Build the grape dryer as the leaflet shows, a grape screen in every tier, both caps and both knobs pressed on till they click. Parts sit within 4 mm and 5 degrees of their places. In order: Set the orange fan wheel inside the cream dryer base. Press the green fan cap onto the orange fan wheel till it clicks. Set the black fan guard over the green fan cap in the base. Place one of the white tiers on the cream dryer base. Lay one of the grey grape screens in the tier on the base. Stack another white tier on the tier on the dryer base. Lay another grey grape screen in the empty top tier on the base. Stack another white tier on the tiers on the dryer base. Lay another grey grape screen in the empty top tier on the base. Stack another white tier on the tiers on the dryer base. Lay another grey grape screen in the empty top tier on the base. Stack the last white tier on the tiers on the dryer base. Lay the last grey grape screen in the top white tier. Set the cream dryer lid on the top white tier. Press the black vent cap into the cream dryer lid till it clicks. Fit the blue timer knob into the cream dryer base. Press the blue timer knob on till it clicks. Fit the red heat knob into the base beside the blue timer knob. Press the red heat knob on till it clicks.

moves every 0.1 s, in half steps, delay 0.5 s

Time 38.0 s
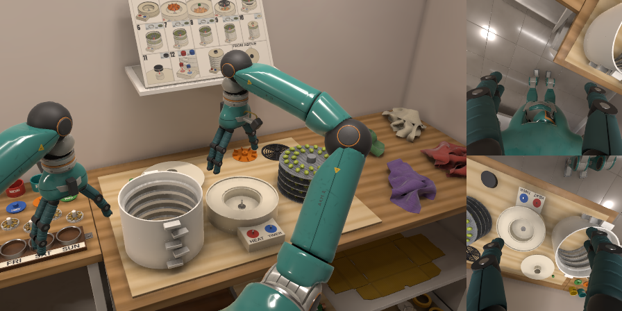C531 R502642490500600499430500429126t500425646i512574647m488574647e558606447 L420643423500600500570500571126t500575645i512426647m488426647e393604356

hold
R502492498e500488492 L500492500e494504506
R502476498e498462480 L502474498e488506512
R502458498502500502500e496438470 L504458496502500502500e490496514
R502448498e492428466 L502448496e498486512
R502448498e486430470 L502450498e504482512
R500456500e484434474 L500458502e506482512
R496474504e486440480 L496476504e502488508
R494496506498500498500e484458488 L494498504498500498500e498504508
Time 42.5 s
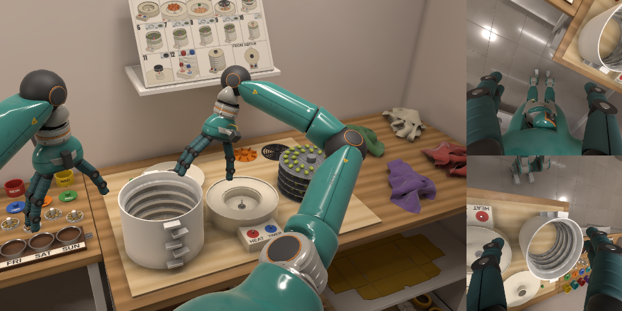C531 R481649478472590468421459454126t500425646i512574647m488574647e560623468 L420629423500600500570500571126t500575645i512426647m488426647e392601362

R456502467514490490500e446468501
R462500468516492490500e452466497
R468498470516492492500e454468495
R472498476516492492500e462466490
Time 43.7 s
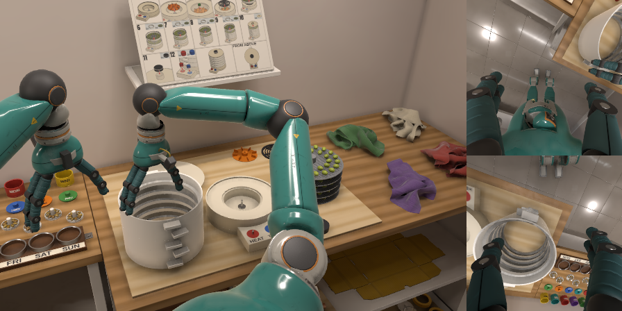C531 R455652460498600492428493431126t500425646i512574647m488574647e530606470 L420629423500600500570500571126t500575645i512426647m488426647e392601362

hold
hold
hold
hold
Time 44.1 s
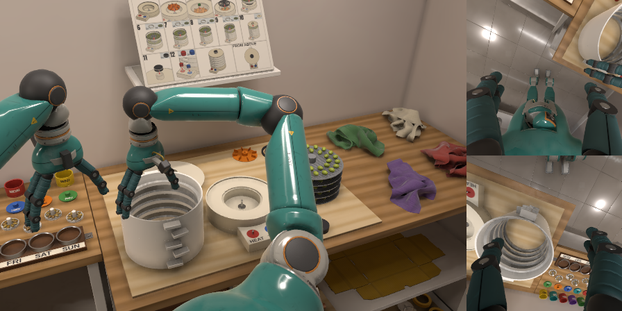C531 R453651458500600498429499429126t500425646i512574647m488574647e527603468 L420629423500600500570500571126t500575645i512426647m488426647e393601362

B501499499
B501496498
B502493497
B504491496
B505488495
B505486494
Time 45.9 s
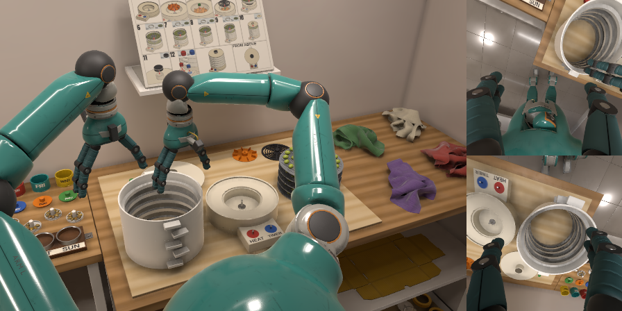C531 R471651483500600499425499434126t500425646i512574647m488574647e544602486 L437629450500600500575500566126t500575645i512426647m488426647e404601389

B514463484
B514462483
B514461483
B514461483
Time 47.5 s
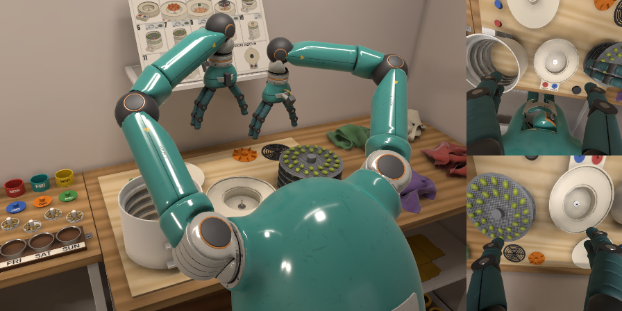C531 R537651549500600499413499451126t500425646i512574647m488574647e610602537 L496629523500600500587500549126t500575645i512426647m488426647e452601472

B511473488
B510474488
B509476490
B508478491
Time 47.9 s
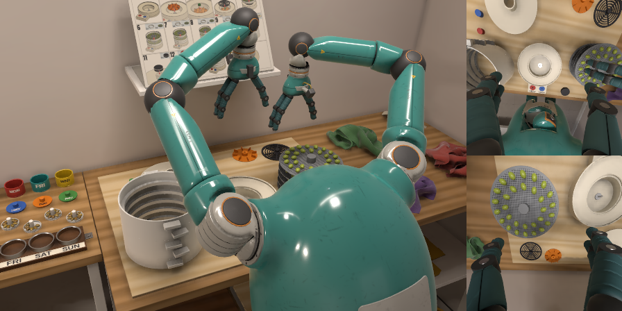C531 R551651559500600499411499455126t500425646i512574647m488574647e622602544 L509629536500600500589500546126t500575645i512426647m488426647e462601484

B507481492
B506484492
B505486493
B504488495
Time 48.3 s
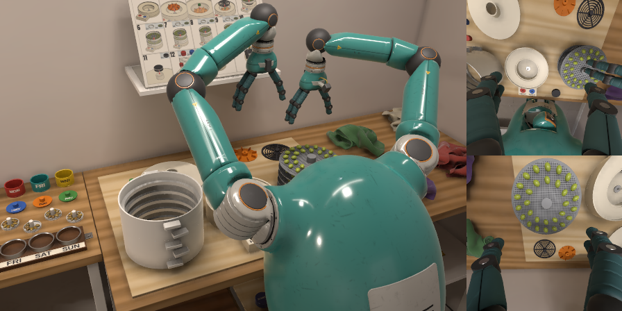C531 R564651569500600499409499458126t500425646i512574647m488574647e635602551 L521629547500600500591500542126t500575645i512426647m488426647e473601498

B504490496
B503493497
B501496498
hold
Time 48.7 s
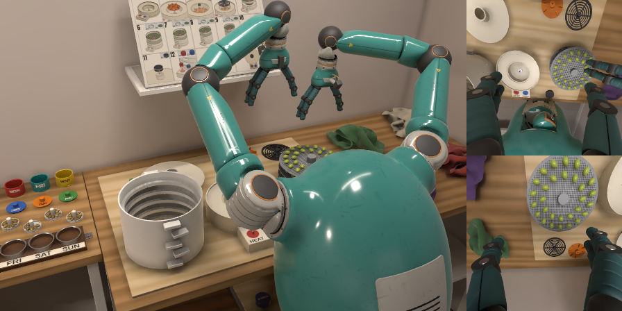C531 R574651576500600499408499461126t500425646i512574647m488574647e646602557 L531629555500600500592500540126t500575645i512426647m488426647e482601508

hold
hold
hold
R502502502 L500496500t500499500i500501500m500501500
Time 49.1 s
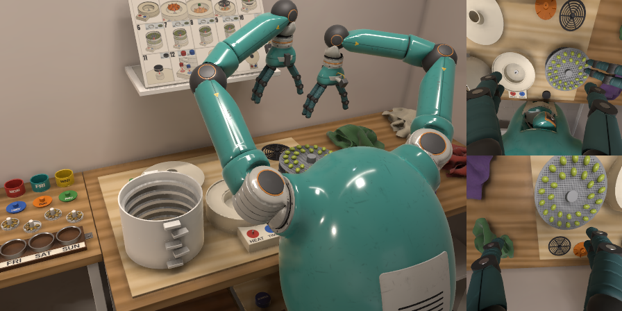C531 R578651578500600499408499462126t500425646i512574647m488574647e649602558 L535629558500600500592500539126t500575645i512426647m488426647e485601511

R514506502500492500500 L498474498500504500500t500491500i500509500m500509500e510472488
R530514502500484500500 L492460494502508502500t500488500i500512500m500512500e510456476
R546534503502478500500 L480492488502510502500t500489500i500511500m500511500e482468466
R556554507502474500500 L468544486502512500500t500492500i500511500m500511500e454492469
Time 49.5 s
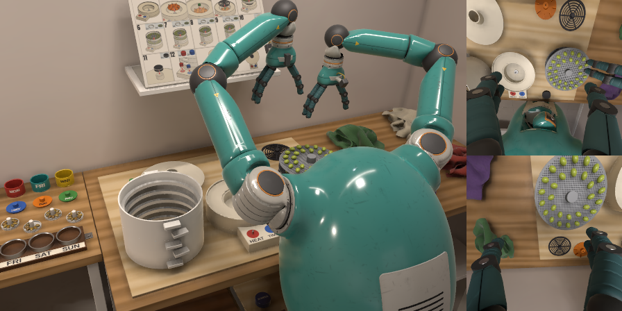C531 R578651578500600499408499462126t500425646i512574647m488574647e650602558 L535629558500600500592500539126t500575645i512426647m488426647e485601511

R560560509500470500500 L468578492502512500500t500493500i500511500m500511500e444520481
R558558507500472500500 L476594498502512502500t500494500i500511500m500511500e452538497
R542548506500478498500 L484598506502512502500t500494500i500511500m500511500e462544504
R524538504500484498500 L486600510502514502500t500494500i500511500m500511500e470544508
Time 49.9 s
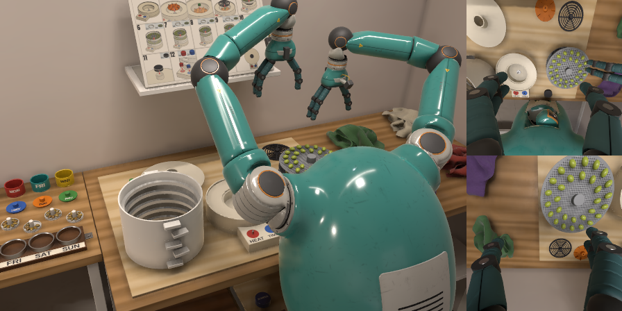C531 R583654578500600499411499454126t500425646i512574647m488574647e653603558 L533624557499600501594500535111t500565646i512436647m488436647e487596509

R508522502500492500500 L486598514502514500500t500493500i500511500m500511500e476542510
L488598518502512500500t500492500i500511500m500511500
R500502500500500500500 L488600524502512500500t500491500i500512500m500512500
L490596528502514500500t500491500i500512500m500512500
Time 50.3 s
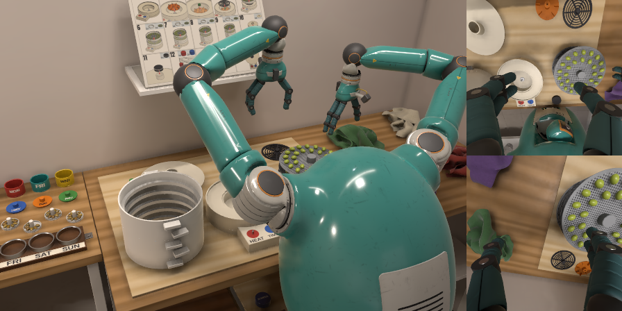C531 R596668580500600499424500435126t500425646i512574647m488574647e666611554 L527644556498600503597501525087t500556646i512451647m488451647e474602505

L490594534504514502500t500491500i500512500m500512500e494562522
L490592540504512502500t500490500i500513500m500513500e500560522
L489588546502512500500t500488500i500506500m500506500
L489582554504514500500t500488499i500506499m500506499
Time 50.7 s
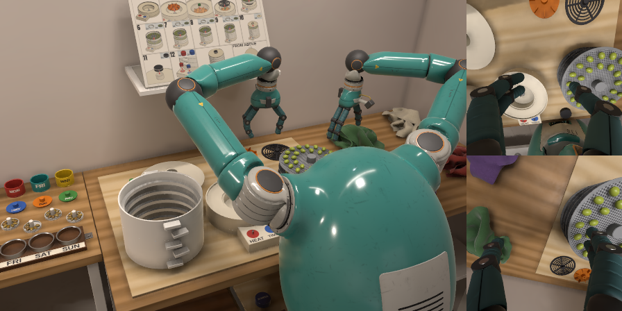C531 R597670580500600500426500432126t500425646i512574647m488574647e667612554 L524663559498600504599501517068t500548646i512462647m488462647e471609507

L487576564504514500500t500487499
L487564576504512500500t500495499i500506499m500506499
L485548586504512502500t500481493i500517494m500517494
L485530590504512502500t500497500i500501500m500501500
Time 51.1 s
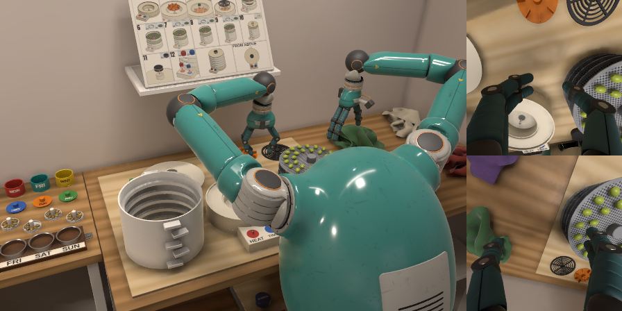C531 R597670580500600500426500432126t500425646i512574647m488574647e667612554 L522686569498600506600502505039t500534646i512478647m488478647e470625513

L485508588504512500500t500485495i500509497m500509497
L487492584504512500500t500505503i500492503m500492503
L489492568504510502500
L493502548502506502500
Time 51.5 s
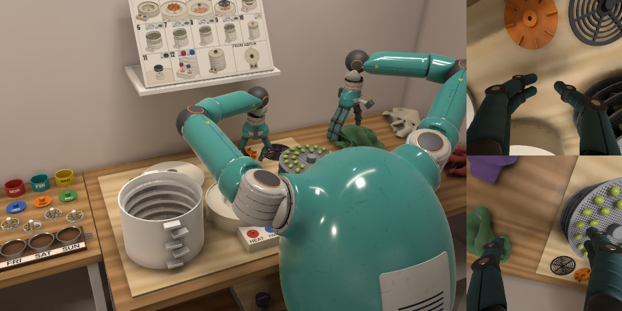C531 R597670580500600500426500432126t500425646i512574647m488574647e667612554 L519701585498600508600502495018t500521644i512485645m488485645e478635519

L496506526502502500500
L500502510
Li500499500m500499500
hold
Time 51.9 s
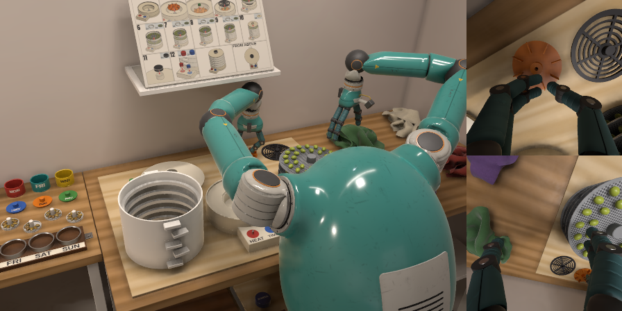C531 R597670580500600500426500432126t500425646i512574647m488574647e667612554 L516702601499600510599502487011t500515643i512487645m488487645e490639524

hold
hold
hold
hold
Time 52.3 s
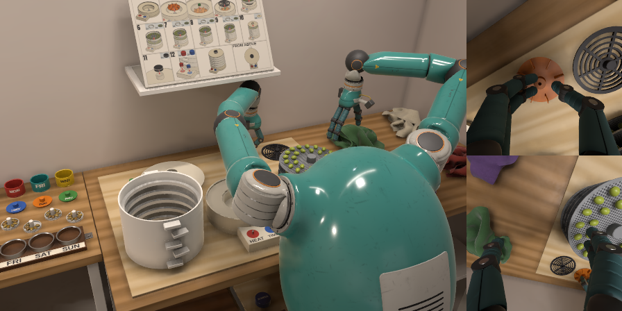C531 R597670580500600500426500432126t500425646i512574647m488574647e667612554 L515703606499599511599503485021t500520645i512482647m488482647e499641527

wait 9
L494510496
L488518494500498500500
L490522496
L496520498t500496500i500504500m500504500
L500514500i500505500m500505500
L500506500t500496500i500505500m500505500
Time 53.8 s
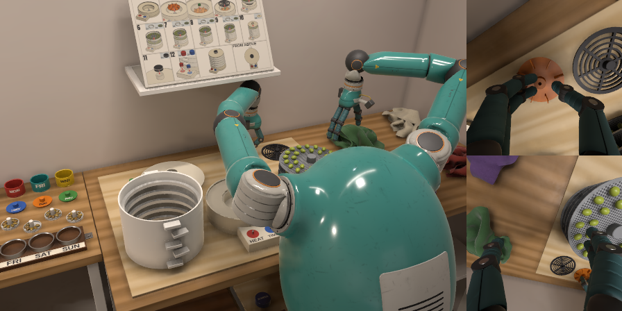C531 R597670580500600500426500433126t500425646i512574647m488574647e667612554 L515703606499599511599503485022t500520645i512481647m488481647e498641527

Lt500496500i500505500m500498500
R500500500 Lt500501500i500505500
Lt500498499i500502499m500502499
Lt500495498i500504498m500506499
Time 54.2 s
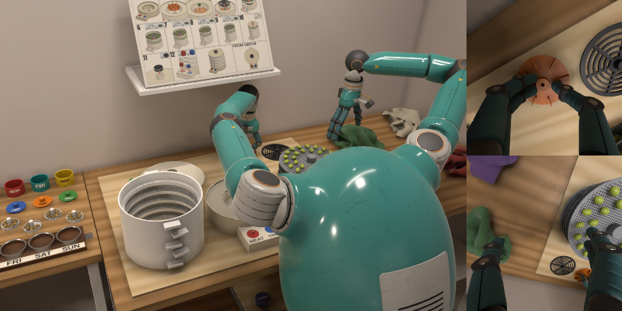C531 R597670580500600500426500432126t500425646i512574647m488574647e667612554 L513707605499599511599503486018t500519645i512483647m488483646e497643527

Lt500492497i500506497m500507498
L500500498500498500500
L502490482500490500500
L502480462500478500500m500505499
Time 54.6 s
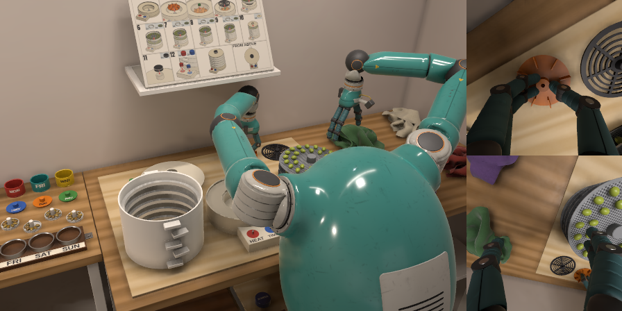C531 R597670580500600500426500432126t500425646i512574647m488574647e667612554 L514707605499599511599503486014t500516645i512486647m488484646e497643527

L501482438500466500500
L501490418500456500500
L495486406498448500500
L489472404498444498500
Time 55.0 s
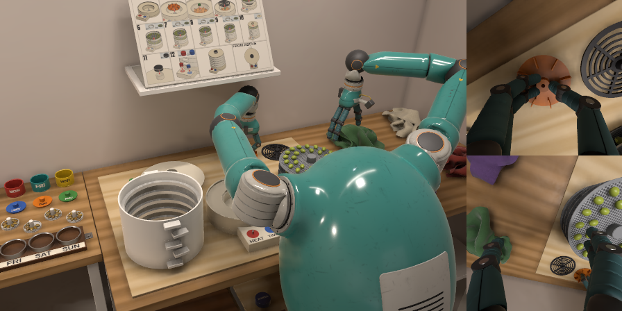C531 R597670580500600500426500432126t500425646i512574647m488574647e667612554 L514707604498599511599503488011t500515645i512487646m488486646e494642526

L483460406498442498500e437454455
L479448410498442500500
L479446408498442500500
L483450408498442498500
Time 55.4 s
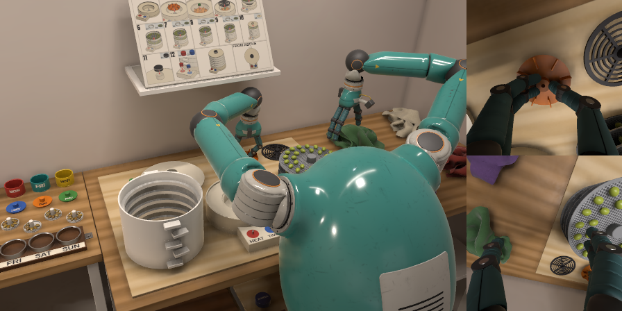C531 R597670580500600500426500432126t500425646i512574647m488574647e667612554 L514704592495599511599503511011t500515645i512487646m488486646e481638521

L487460404498442500500
L491468400498442500500
L495478398498440500500
L499488396498440498500e469476450
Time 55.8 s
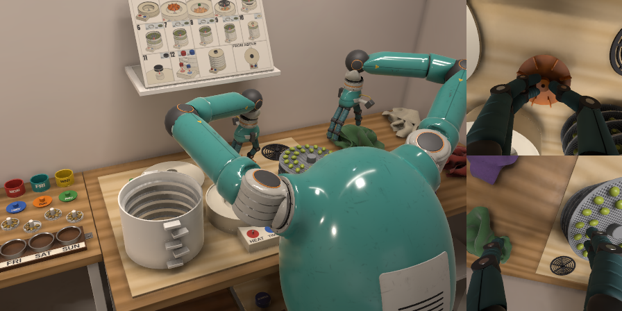C531 R597670580500600500426500433126t500425646i512574647m488574647e667612554 L509695569491599508582503557011t500515645i512487646m488486646e464626508

L501502394498440498500e473480452
L503516398498442500500e476488458
L503530424498454500500
L502542460498472500500
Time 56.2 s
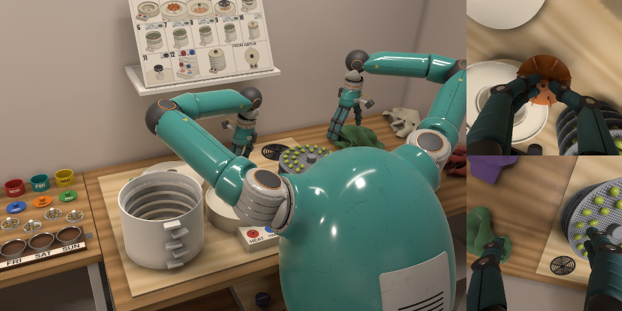C531 R597670580500600500426500432126t500425646i512574647m488574647e667612554 L507687550489599504555503584011t500515645i512487646m488486646e457621499

L502536486498486500500
hold
L500502500
hold
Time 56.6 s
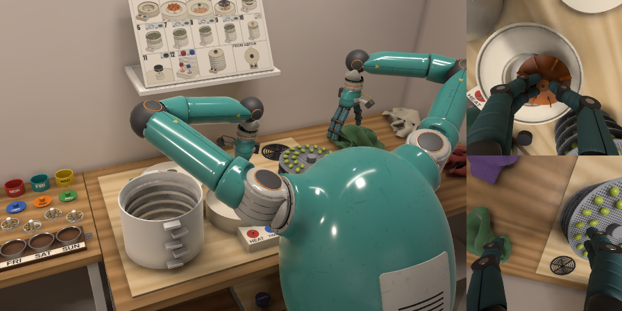C531 R597670580500600500426500433126t500425646i512574647m488574647e667612554 L507687527489599499513502599011t500515645i512487646m488486646e451617489

L500500500
hold
hold
L502502500502498496500
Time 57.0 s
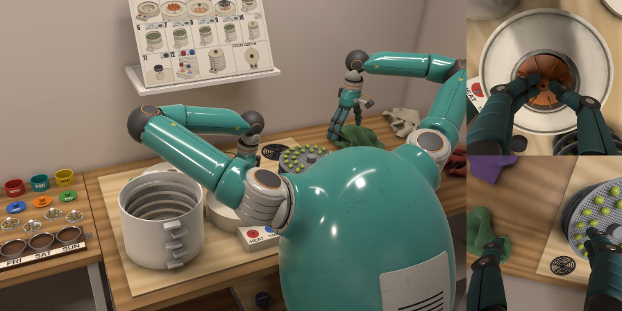C531 R597670580500600500426500432126t500425646i512574647m488574647e667612554 L507694521489599497500503600011t500515645i512487646m488486646e449619489

L504502502502494494500
L506502502502494494500
L506506500502494494500
L502512500
L500518500m500506498
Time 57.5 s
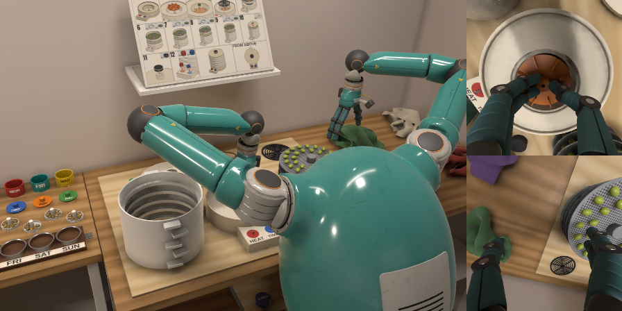C531 R597670580500600500426500432126t500425646i512574647m488574647e667612554 L507694521490599497499503600011t500515645i512487646m488486646e449620488

L500520500
L500522498
L500520498
L500518498
